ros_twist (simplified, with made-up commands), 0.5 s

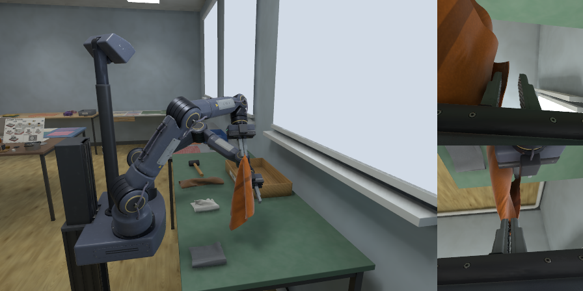R 500 -123 390, 0 -52 -85, 100 -1 0, 2. L 540 -166 206, -1 -87 -50, 100 -1 0, 24. Base. Camera 198 -1098 688, 19 95 -25, 98 -20 0

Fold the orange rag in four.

right_twist: {linear: {x: 0.000, y: 0.000, z: 0.000}, angular: {x: 0.00, y: 0.00, z: 0.00}}
right_gripper: {position: 0.000}
left_twist: {linear: {x: -0.005, y: 0.003, z: -0.033}, angular: {x: 0.00, y: -0.01, z: 0.00}}
left_gripper: {position: 0.016}
cmd_vel: {linear: {x: 0.000, y: 0.000}, angular: {z: 0.000}}
